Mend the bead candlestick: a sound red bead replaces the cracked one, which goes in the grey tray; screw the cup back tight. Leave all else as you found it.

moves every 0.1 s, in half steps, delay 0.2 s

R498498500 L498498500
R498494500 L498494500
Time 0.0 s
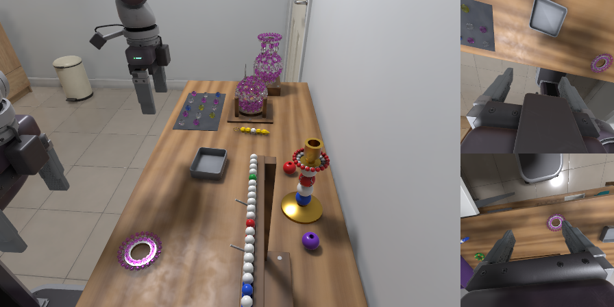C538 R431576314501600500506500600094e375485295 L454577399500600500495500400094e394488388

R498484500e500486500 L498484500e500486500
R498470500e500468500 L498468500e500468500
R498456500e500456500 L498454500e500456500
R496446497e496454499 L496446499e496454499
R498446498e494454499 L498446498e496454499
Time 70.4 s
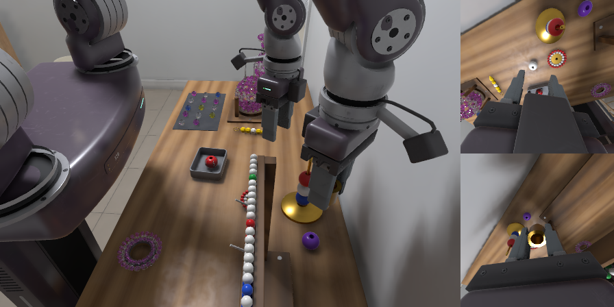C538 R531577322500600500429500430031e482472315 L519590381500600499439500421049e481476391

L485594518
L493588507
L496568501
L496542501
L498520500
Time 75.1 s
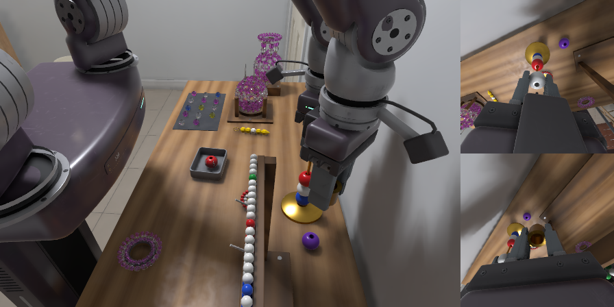C538 R532577322500600500429500430031e481472315 L537586359500600500439500421031e488485379

L498530500
L498534500
L498536500
L498530500
L498520500
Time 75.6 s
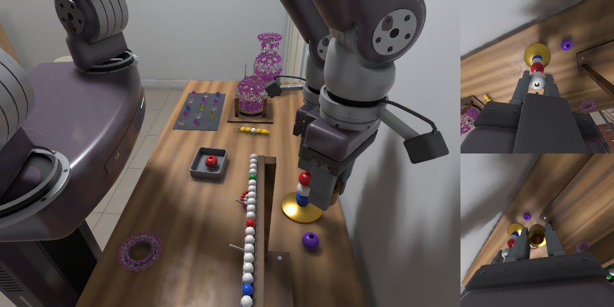C538 R532577322500600500429500430031e482472316 L537594359500600501439500421031e490490378

hold
hold
hold
L498500500500500500519
hold
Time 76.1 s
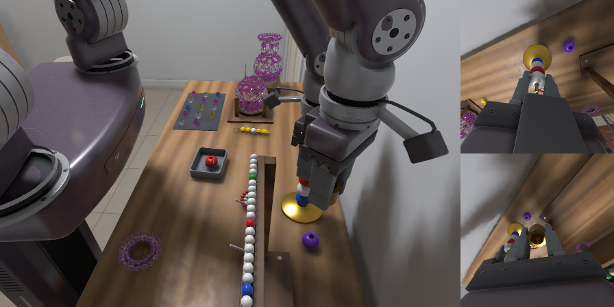C538 R532577322500600500429500430031e482472316 L537597359500600500439500421031e491492378

hold
L498498502
L498488502
L498472502
L498446502
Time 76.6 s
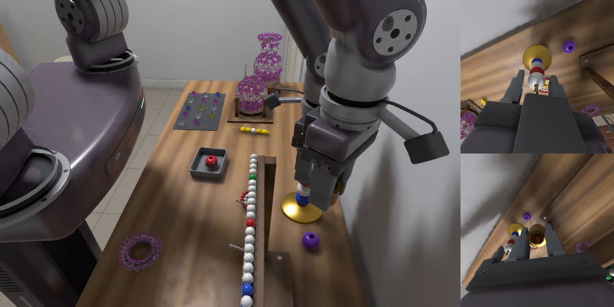C538 R532577322500600500429500430031e481472315 L537597359500600500439500421050e491491378

L493420503
L469424505500500500539
L433454510
L406494516
L398530516
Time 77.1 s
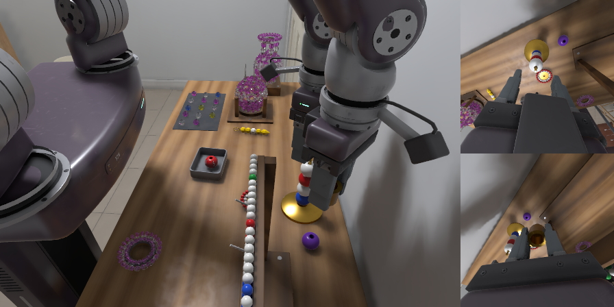C538 R532577322500600500429500430031e482472315 L530582360501600500439501421089e482479380

L414560513
L439586511
L464604508
L483608505
L491592503
